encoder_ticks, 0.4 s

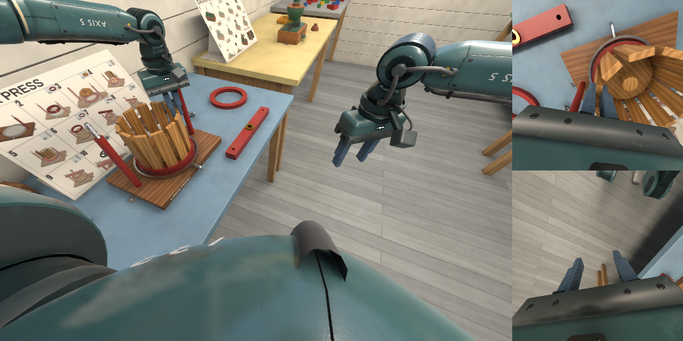R joints 106 34 -104 102 -78 82 -143, 447 -120 899, 0 1 -100, -49 87 0, 54. L joints -58 133 43 78 -64 74 -113, 528 376 893, 0 0 -100, -76 66 0, 9. Torso joints 297. Base. Head 14 51. Camera 103 19 1220, 61 16 -77, 25 -97 0
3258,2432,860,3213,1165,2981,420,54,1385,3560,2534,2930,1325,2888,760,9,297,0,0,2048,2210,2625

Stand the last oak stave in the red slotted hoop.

3268,2500,856,3289,1155,2983,429,54,1387,3560,2532,2932,1324,2887,766,26,297,0,0,2048,2209,2625
